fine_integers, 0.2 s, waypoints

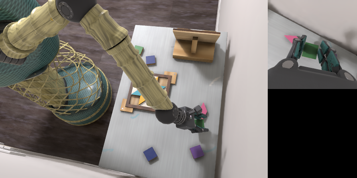R 779 -723 80, 58 -16 -80, -26 -97 0, 48. Camera 600 -919 1077, -6 41 -91, 96 -24 -17
77893,-72327,7983,28716,-3791,9682,4804

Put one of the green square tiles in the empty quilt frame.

76857,-68949,8442,29388,-1539,9913,3848
